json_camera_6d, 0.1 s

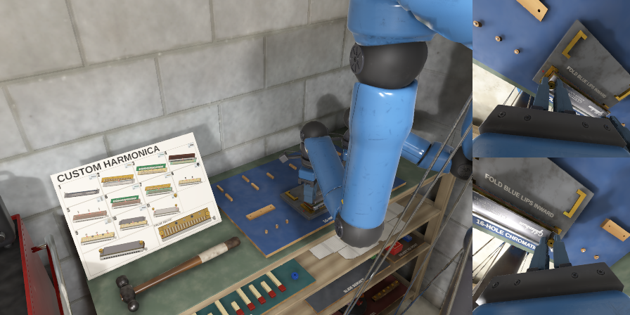R 377 70 1185, 5 86 51, 29 -50 82, 14. L 234 124 1111, 5 86 51, 52 -46 72, 14. Base. Camera 757, -5 -86 -51
{"right": {"position": [0.377, 0.070, 1.185], "rotation": [-0.955, -0.111, 0.277, 0.294, -0.497, 0.816], "gripper": 0.014}, "left": {"position": [0.234, 0.124, 1.111], "rotation": [-0.852, -0.228, 0.471, 0.520, -0.462, 0.718], "gripper": 0.014}, "base": [0.000, 0.000, 0.000]}

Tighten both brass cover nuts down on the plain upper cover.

{"right": {"position": [0.377, 0.071, 1.185], "rotation": [-0.955, -0.111, 0.277, 0.294, -0.497, 0.816], "gripper": 0.029}, "left": {"position": [0.233, 0.125, 1.111], "rotation": [-0.857, -0.228, 0.462, 0.513, -0.458, 0.726], "gripper": 0.024}, "base": [0.000, 0.000, 0.000]}
